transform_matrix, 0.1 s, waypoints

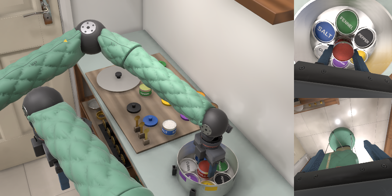R 348 -101 261, 0 0 -100, 0 -100 0, 110. L 815 -129 39, 0 0 -100, -1 -100 0, 53. Base. Camera 283 -725 975, 35 69 -63, 89 -45 1
right matrix: 1.000 0.000 -0.002 0.348 0.000 -1.000 0.000 -0.101 -0.002 0.000 -1.000 0.261; gripper: 0.110
left matrix: 1.000 -0.011 0.004 0.815 -0.011 -1.000 0.001 -0.129 0.004 -0.001 -1.000 0.039; gripper: 0.053
base: 0.000 0.000 0.000

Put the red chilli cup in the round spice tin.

right matrix: 1.000 0.000 -0.001 0.349 0.000 -1.000 -0.001 -0.101 -0.001 0.001 -1.000 0.260
left matrix: 1.000 0.000 -0.001 0.814 0.000 -1.000 0.000 -0.128 -0.001 0.000 -1.000 0.039; gripper: 0.063
